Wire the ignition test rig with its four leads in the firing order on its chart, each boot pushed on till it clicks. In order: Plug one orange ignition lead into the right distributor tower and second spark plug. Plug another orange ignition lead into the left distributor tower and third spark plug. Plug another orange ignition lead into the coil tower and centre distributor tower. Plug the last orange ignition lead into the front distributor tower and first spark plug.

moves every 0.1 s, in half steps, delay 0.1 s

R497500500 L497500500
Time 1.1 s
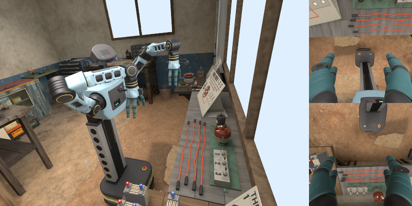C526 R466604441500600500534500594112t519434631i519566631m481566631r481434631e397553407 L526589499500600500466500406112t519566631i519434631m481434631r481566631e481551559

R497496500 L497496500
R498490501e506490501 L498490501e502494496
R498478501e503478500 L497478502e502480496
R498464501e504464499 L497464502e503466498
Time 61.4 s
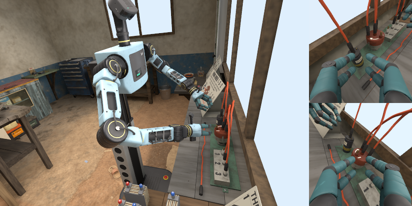C526 R556639426575541552565463434023t518481631i519520631m481519631r481481631e460577365 L577638487548559435413522455023t518519631i519481631m481481631r481519631e511584585

R463520417462460550500 L485524507547520514500e543496478
R463524411459466553500e519416473 L487528504549522516500
R463528405454472553500 L492530501552526517500
R465532400452478552500 L493536498555530520500
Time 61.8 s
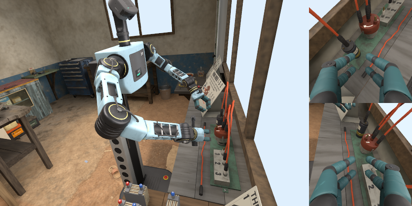C526 R548642414550568554586471457023t518481631i519520631m481519631r481481631e465563360 L574642487537577448408525470022t518519631i519481631m481481631r481519631e518583581

R466536395449486548500 L497540497555534520500
R467540393447492545500 L501544497556536522500
R470546396444498541500 L503548497556540522500
R473550399443504540500 L505552496554544522500
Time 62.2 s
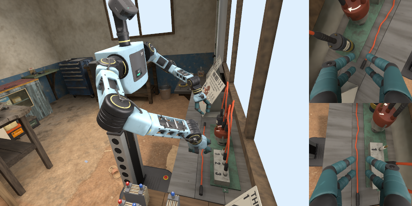C526 R541648397526589537594485471023t518481631i519520631m481519631r481481631e468558359 L573648487521592468402521494022t518519631i519481631m481481631r481519631e526586571

R480554408447506536500e535494512 L506556494549544522500
R487558416452508533500e544500517 L511560494545542521500
R492560431461508528500 L511560494535534518500
R495556445470506523500 L510558497525526513500
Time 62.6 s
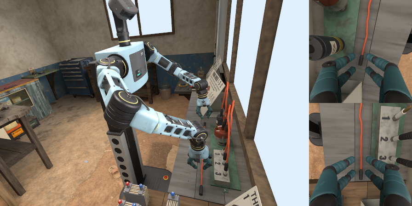C526 R537657382508599512596495471023t518481631i519520631m481519631r481481631e476558362 L573657487505599491403507521022t518519631i519481631m481481631r481519631e534588556

R498548463480504515500 L508548498515516508500
R499536477486502509500 L504538499
R501522489492502502500 L502524499503504501500
R501512496 L503514501
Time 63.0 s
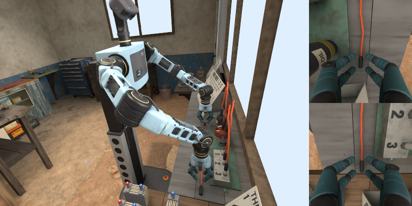C526 R536664376500600501595500469023t518481631i519520631m481519631r481481631e480560365 L574664486500600500405500531022t518519631i519481631m481481631r481519631e535589550

hold
hold
hold
hold
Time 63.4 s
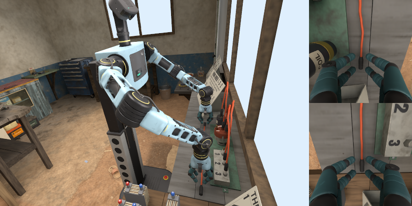C526 R536665375500600500595500469023t518481631i519520631m481519631r481481631e480561365 L574665487500600500405500531022t518519631i519481631m481481631r481519631e535589550

hold
hold
R501500504 L501502502
hold
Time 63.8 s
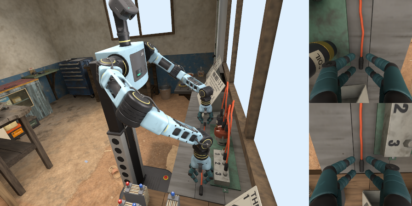C526 R536665375500600500595500469023t518481631i519520631m481519631r481481631e480560365 L574665487500600500405500531022t518519631i519481631m481481631r481519631e535589550

hold
hold
hold
Re479520494
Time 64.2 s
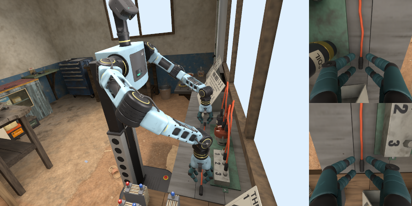C526 R536665375500600500595500469023t518481631i519520631m481519631r481481631e480560365 L574665487500600500405500531022t518519631i519481631m481481631r481519631e535589550

Re464536493
Re452552495
Re449558498
Re449560504
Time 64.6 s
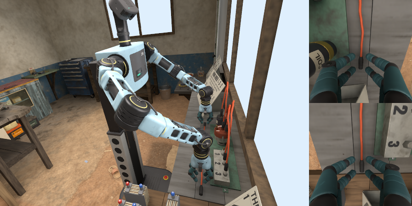C526 R536665376500600500595500469023t518481631i519520631m481519631r481481631e475567365 L574665487500600500405500531022t518519631i519481631m481481631r481519631e535589550

Re452560507
Re454560513
Re455560517
Re457560523
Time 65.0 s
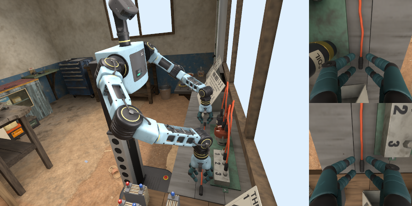C526 R536665376500600500595500469023t518481631i519520631m481519631r481481631e469576367 L574665487500600500405500531022t518519631i519481631m481481631r481519631e535589550

Re459562528
Re462562533
Re465564541
Re470560543
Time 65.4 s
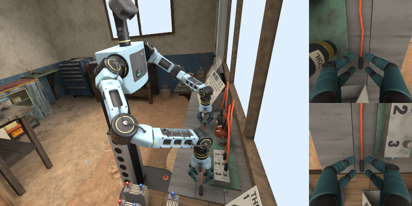C526 R536664376500600500595500469023t518481631i519520631m481519631r481481631e465586373 L574665487500600500405500531022t518519631i519481631m481481631r481519631e535589550

R500504500
hold
hold
hold
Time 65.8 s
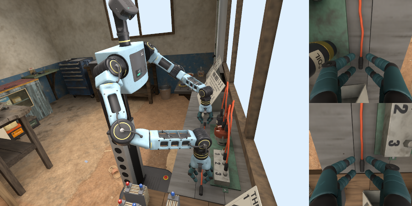C526 R535665376500600500595500469023t518481631i519520631m481519631r481481631e463592377 L574665487500600500405500531022t518519631i519481631m481481631r481519631e535589550

hold
R504516501 L501518504500502500500
R507532502501498502500 L501534504
R507548502501496502500 L501550504500504500500
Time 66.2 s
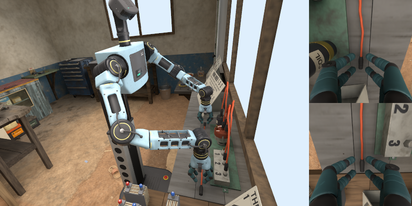C526 R536665376500600500595500469023t518481631i519520631m481519631r481481631e463592378 L574666487500600500405500531022t518519631i519481631m481481631r481519631e534590550

R507556502 L501556502
R505554503 L501554502
R503544501498498501500 L501544502
R503532501 L501532502
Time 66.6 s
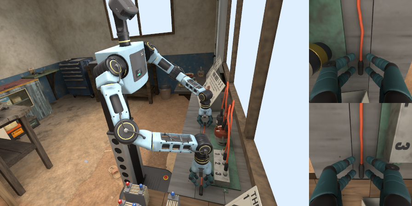C526 R536673376499600501596501470023t518481631i519520631m481519631r481481631e466594381 L573673487500600500406500533022t518519631i519481631m481481631r481519631e533592546

R503522501 L503522501
L503514501
hold
R503504501
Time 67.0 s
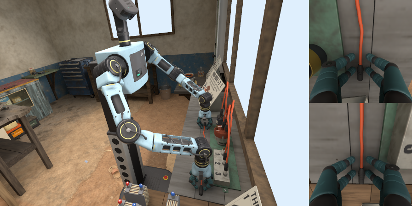C526 R536676376499600500596501471022t518481631i519519631m481519631r481481631e467594382 L573676487500600500406500533022t518519631i519481631m481481631r481519631e533592545

hold
Ri500499500
hold
Rt500504500i500495500m500496500r500505500 Lt500496500i500505500m500505500r500495500
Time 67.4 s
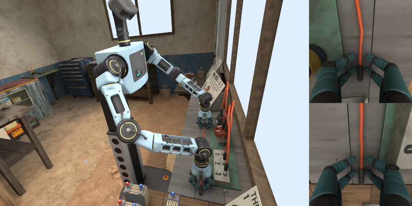C526 R536676376500600500596500471022t518481631i519519631m481519631r481481631e467594382 L573676487500600500406500533022t518519631i519481631m481481631r481519631e533592545

hold
Rt500504500m500496500 Lt500496500i500505500m500505500
Rt500504500i500496500m500496500r500505500 Lt500496500i500505500m500505500r500495500
Rt500504500i500496500m500496500r500505500 Lt500496500i500505500m500505500r500495500
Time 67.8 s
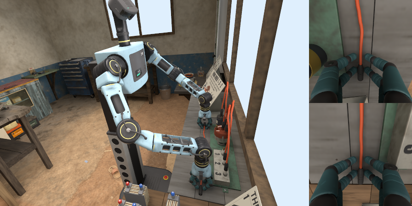C526 R536676376500600500596500471014t518485631i519515631m481516631r481485631e467594382 L573676487501600500406500533014t518515631i519485631m481485631r481516631e533592545

Rt500504500i500496500m500501500r500501500 Lt500496500i500505500m500501500r500499500
Rt500504501i500496501m500501500 Lt500496500i500505500
Rt500504500i500496500r500500499 Lt500496500i500505500
Rt500505500i500495500 Lt500496501i500505500
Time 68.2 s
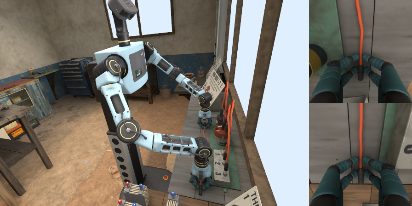C526 R536676376499600500596500471006t518489631i519511631m481516631r481485631e467594382 L573676487501600500406501533005t518511631i519490631m481486632r481515631e533592545

Rt500506500i500494500 Lt500495500i500506500
Lt500498499i500503499m500503499r500498499
Rt500504499i500497499m500499500 Lt500493496i500511495m500511496r500489496
Rt500508496i500488495m500490497r500509497 Lt500488494i500519491m500518493r500482493
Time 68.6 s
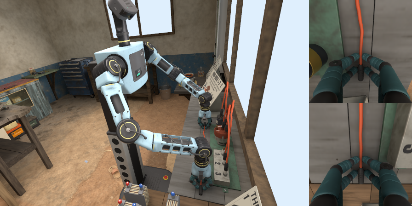C526 R536676376500600500596500471004t518491633i519511633m481516631r481485631e467594382 L573676487501600499406501533004t518511632i519490632m481486632r481515631e533592545

Rt500513494i500481491m500483494r500516494 Lt500484493i500523488m500522490r500478491
Rt500517492i500476488m500479491r500520491
hold
hold
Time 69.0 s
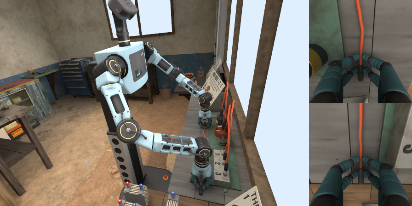C526 R536676376500600500596500471004t518491632i519511632m481514631r481488630e467594382 L573676487501600499406501533003t518510632i519491632m481487631r481513631e533592546

R501500502499502498500 L501500502
R497494503501504496500 L497490503496498501500
R489480506503512489500 L491472505489494497500
R480466509506518479500 L484454507478490497500
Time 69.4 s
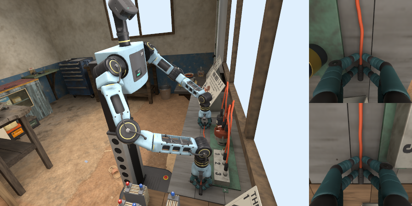C526 R536676376501600500595499470004t518491632i519511632m481514631r481488630e465594380 L573675487500600499405501532003t518510632i519491632m481487631r481513631e532592548

R470450512510528467500 L472436511466484492500e478482593
R463442516514536460500 L464424512457480491500
R464438520518540452500 L459420511448476490500
R468440523520544447500 L463424508442474492500
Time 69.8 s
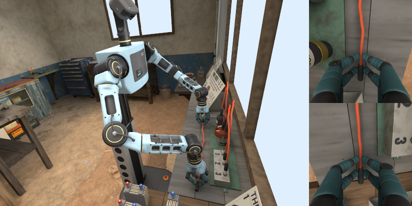C526 R532668377518598504588485455004t518491632i519511632m481514631r481488630e447592375 L569665488506598482403510523003t518510632i519491632m481487631r481513631e528589565

R477446526524544444500e369462486 L468430504438474491500
R484450528526542443500e378466500 L473436501438474491500
R493454530527540443500 L478440497438474491500
R497458530529540442500 L480444492436476491500
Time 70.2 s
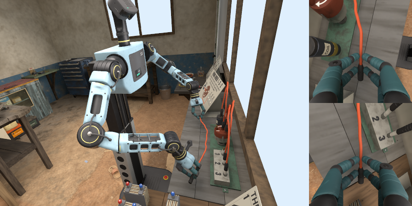C526 R528659381548588507568468434003t518491632i519511632m481514631r481488630e429588375 L564653488516587454402521504003t518510632i519491632m481487631r481513631e519583580

R504462530531538441500 L485448486436476491500
R506464532533538441500 L487452481436476491500
R513466534535536440500 L492456475434478492500
R519470538537534439500 L496458470434478492500
